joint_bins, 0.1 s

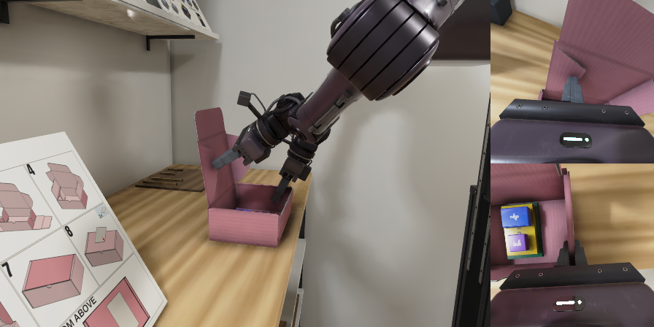R joints 29 50 -79 110 -26 -61 109, 389 -155 844, 43 -4 -90, -9 -100 0, 9. L joints 45 34 -96 105 26 -57 81, 512 4 963, 80 -21 -57, -7 -96 27, 0. Torso joints 864. Base. Camera 339 825 1137, 13 -97 -20, -99 -14 2

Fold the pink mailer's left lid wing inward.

128 128 127 127 130 128 127 0 128 129 125 132 129 126 128 0 129 128 128 128
